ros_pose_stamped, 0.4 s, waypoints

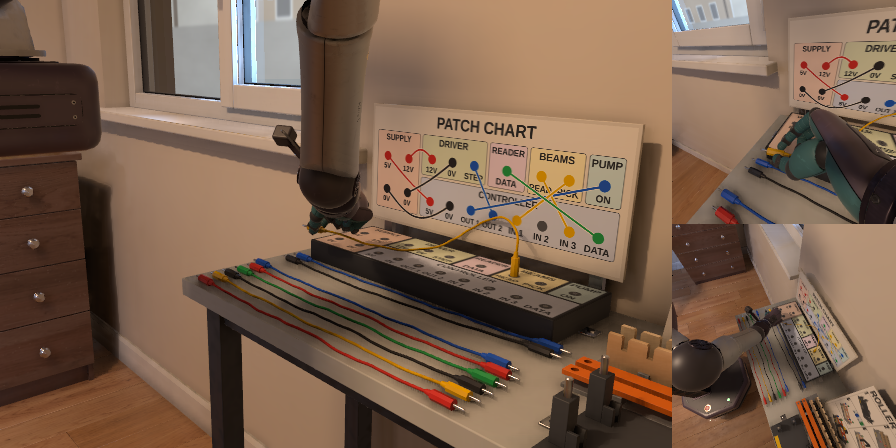R 544 64 74, 9 68 -73, 97 11 23, 0, tips 16 35 124, 16 57 125, 7 44 66, -10 40 59, -21 40 53. Base. Camera -98 -701 332, 64 73 -25, 75 -66 1
pose: {position: {x: 0.5443, y: 0.0638, z: 0.0740}, orientation: {x: -0.587, y: -0.720, z: -0.315, w: 0.194}}
gripper: {position: 0.0003}
thumb: {thumb_x: 0.0160, thumb_y: 0.0351, thumb_z: 0.1241}
index: {index_x: 0.0162, index_y: 0.0567, index_z: 0.1253}
middle: {middle_x: 0.0065, middle_y: 0.0443, middle_z: 0.0657}
ring: {ring_x: -0.0096, ring_y: 0.0404, ring_z: 0.0591}
little: {little_x: -0.0212, little_y: 0.0404, little_z: 0.0531}
base: {forward: 0.0000, left: 0.0000, turn_left: 0.000}

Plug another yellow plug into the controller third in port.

pose: {position: {x: 0.5661, y: 0.0578, z: 0.0509}, orientation: {x: -0.623, y: -0.692, z: -0.332, w: 0.148}}
gripper: {position: 0.0004}
thumb: {thumb_x: 0.0170, thumb_y: 0.0426, thumb_z: 0.1218}
index: {index_x: 0.0174, index_y: 0.0504, index_z: 0.1232}
middle: {middle_x: 0.0066, middle_y: 0.0445, middle_z: 0.0646}
ring: {ring_x: -0.0106, ring_y: 0.0424, ring_z: 0.0576}
little: {little_x: -0.0205, little_y: 0.0403, little_z: 0.0533}
base: {forward: -0.0001, left: 0.0000, turn_left: 0.000}
